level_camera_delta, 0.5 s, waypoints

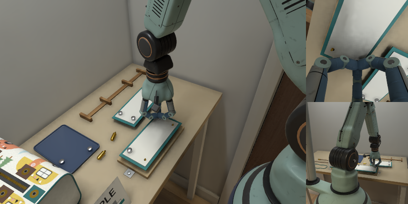R 3 498 512, 0 100 -1, -83 1 56, 0, tips 0 -5 131, 6 4 131, -6 4 131. Base. Camera 540, -2 65 76, 100 3 0

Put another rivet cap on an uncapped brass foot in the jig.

R430473467500538500520t500488501i510504501m490504501
